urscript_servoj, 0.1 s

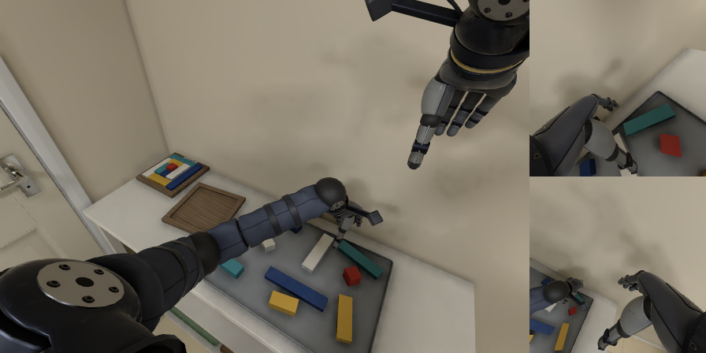R joints 114 9 -77 90 -103 100 -101, 506 55 1302, 0 0 -100, 100 0 0, 96, tips 15 -12 123, 21 106 124, 4 106 125, -13 107 122, -28 104 102. L joints 38 23 -37 88 28 -74 30, 619 137 912, -6 -10 -99, -99 11 5, 96, tips 15 12 123, 24 -105 124, 6 -106 125, -10 -40 66, -21 -39 60. Torso joints 769. Base. Camera 118 51 1492, 62 47 -63, 60 -80 0
servoj([1.9923, 0.1521, -1.3500, 1.5690, -1.7961, 1.7531, -1.7699]) # right
rq_move(0) # right
set_thumb([0.015, -0.012, 0.123]) # right
set_index([0.021, 0.106, 0.124]) # right
set_middle([0.004, 0.106, 0.125]) # right
set_ring([-0.013, 0.107, 0.122]) # right
set_little([-0.028, 0.104, 0.102]) # right
servoj([0.6630, 0.4003, -0.6486, 1.5408, 0.4933, -1.2867, 0.5314]) # left
rq_move(0) # left
set_thumb([0.015, 0.012, 0.123]) # left
set_index([0.024, -0.105, 0.124]) # left
set_middle([0.006, -0.106, 0.125]) # left
set_ring([-0.010, -0.040, 0.066]) # left
set_little([-0.021, -0.039, 0.060]) # left
set_torso([0.769])
set_base([0.000, 0.000, 0.0000])

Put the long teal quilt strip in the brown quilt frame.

servoj([0.7163, 0.3588, -0.7331, 1.5193, 0.4465, -1.2726, 0.5391]) # left
set_index([0.024, -0.106, 0.124]) # left
set_middle([0.005, -0.106, 0.125]) # left
set_base([0.000, 0.000, 0.0001])
